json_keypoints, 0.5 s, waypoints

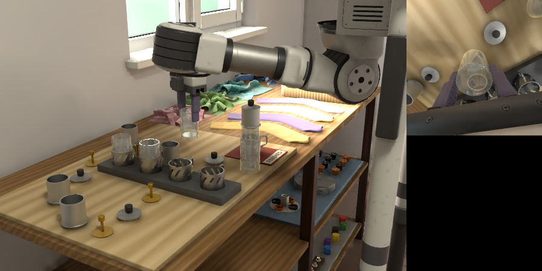R 693 -73 148, 0 0 -100, -94 35 0, 52. Base. Camera -31 996 540, 50 -80 -33, -85 -53 -2
{"arm": {"points": [692.6, -73.5, 268.0, 726.2, -86.0, 147.9, 659.0, -60.6, 148.0]}, "base": [0.0, 0.0, 0.000]}

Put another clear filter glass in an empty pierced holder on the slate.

{"arm": {"points": [610.9, 61.8, 295.3, 641.2, 50.4, 175.1, 579.6, 73.7, 175.4]}}
